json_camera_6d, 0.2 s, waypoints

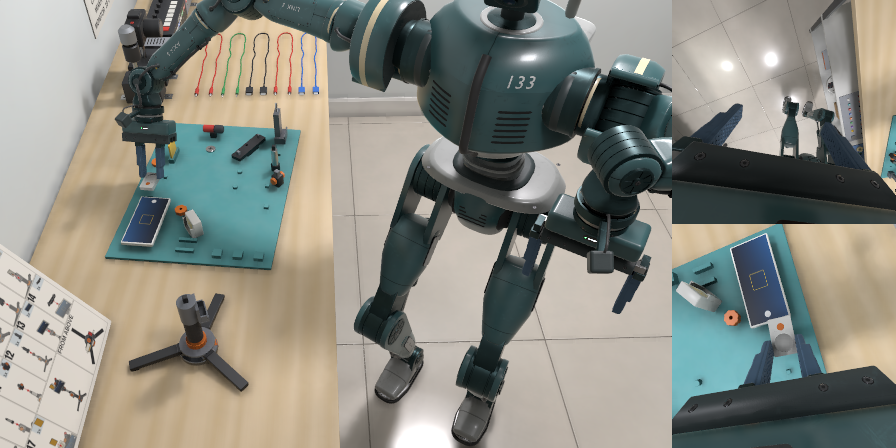R -426 -119 1470, -4 95 31, -99 -9 14, 31. L 313 78 838, 0 70 71, -85 -37 37, 110. Base. Camera 1025, 0 -70 -71
{"right": {"position": [-0.426, -0.119, 1.470], "rotation": [-0.163, 0.299, -0.940, -0.986, -0.086, 0.143], "gripper": 0.031}, "left": {"position": [0.313, 0.078, 0.838], "rotation": [-0.528, 0.606, -0.595, -0.849, -0.375, 0.372], "gripper": 0.110}, "base": [0.000, 0.000, 0.000]}

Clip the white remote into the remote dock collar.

{"right": {"position": [-0.411, -0.106, 1.440], "rotation": [-0.432, 0.229, -0.872, -0.896, -0.224, 0.385], "gripper": 0.000}, "left": {"position": [0.313, 0.078, 0.838], "rotation": [-0.528, 0.606, -0.595, -0.849, -0.375, 0.371], "gripper": 0.110}, "base": [0.000, 0.000, 0.000]}
